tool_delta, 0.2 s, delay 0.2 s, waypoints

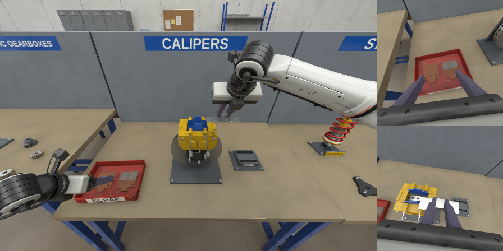R 135 263 461, 1 80 60, 100 0 -1, 24. L -362 482 326, 0 77 64, 100 0 -1, 98. Base. Camera 1367, 0 57 82, 100 0 0

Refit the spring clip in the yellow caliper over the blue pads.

R517420519500501500476 L501500500501500499500 B500500500
